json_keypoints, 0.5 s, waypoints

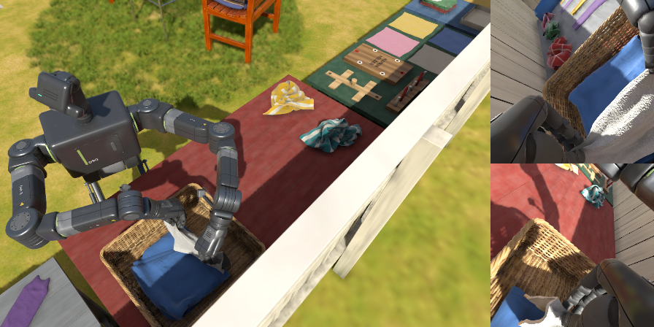R 491 136 939, 14 2 -99, -17 99 0, 0, tips 12 37 124, 20 53 126, 1 51 127, -12 47 122, -28 49 109. L 662 190 937, 16 6 -99, -33 94 0, 2, tips 15 -35 124, 21 -52 126, 4 -53 126, -12 -47 121, -27 -49 109. Base. Camera 1068 65 1951, -53 32 -79, 50 87 2
{"right": {"points": [474.7, 133.5, 1057.4, 492.9, 126.3, 938.5, 489.5, 146.5, 938.6], "thumb": [12.2, 36.6, 124.4], "index": [19.5, 53.0, 126.0], "middle": [1.1, 51.2, 126.6], "ring": [-12.4, 47.3, 121.9], "little": [-28.0, 49.5, 109.3]}, "left": {"points": [643.3, 183.4, 1055.7, 658.3, 200.6, 937.4, 665.7, 179.6, 937.3], "thumb": [15.0, -34.9, 124.4], "index": [20.9, -51.8, 126.1], "middle": [4.4, -52.6, 126.2], "ring": [-12.4, -47.2, 121.4], "little": [-27.1, -49.0, 109.5]}, "base": [0.0, 0.0, 0.000]}

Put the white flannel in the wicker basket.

{"right": {"points": [513.1, 25.2, 987.1, 524.8, 16.3, 867.6, 520.8, 35.9, 867.4], "thumb": [20.0, 74.5, 105.2], "index": [19.6, 31.1, 115.8], "middle": [5.1, 38.6, 119.3], "ring": [-12.3, 46.9, 121.6], "little": [-27.9, 49.5, 109.3]}, "left": {"points": [681.7, 67.4, 984.5, 690.7, 89.3, 866.4, 697.5, 70.5, 865.1], "thumb": [20.0, -72.0, 106.0], "index": [18.8, -28.0, 114.9], "middle": [5.0, -41.4, 119.7], "ring": [-12.3, -46.8, 121.2], "little": [-27.0, -49.0, 109.5]}, "base": [-0.1, 0.1, 0.000]}
